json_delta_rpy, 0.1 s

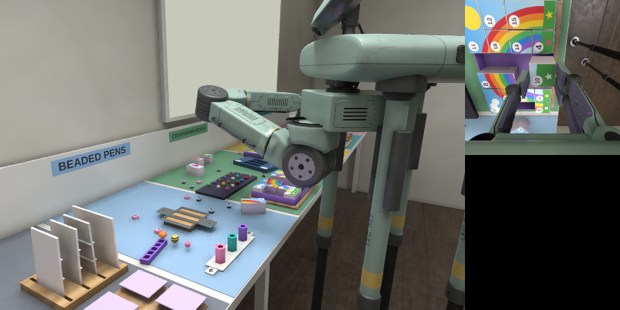R 121 -357 104, 0 0 -100, -82 57 0, 38. Base. Camera 505 747 460, -11 -96 -26, -99 11 1

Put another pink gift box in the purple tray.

{"arm": {"position": {"x": 0.0, "y": -0.1, "z": -10.9}, "rotation": {"roll": 0.0, "pitch": 0.0, "yaw": -0.5}, "grip": 0.29}}
